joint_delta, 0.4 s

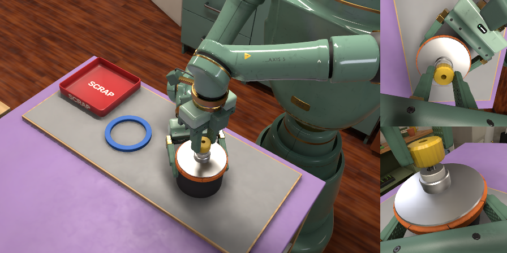R joints 27 14 -22 110 -146 61 -44, 555 -30 56, 58 76 -31, 80 -61 0, 104. L joints 123 -4 -118 60 153 -93 164, 555 -31 146, -1 -1 -100, -99 15 1, 32. Torso joints 274. Base. Camera 1065 325 847, -54 -42 -73, -66 75 6

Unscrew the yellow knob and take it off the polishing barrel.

R501501498501496503501490 L506499499497508496518490 B500500500
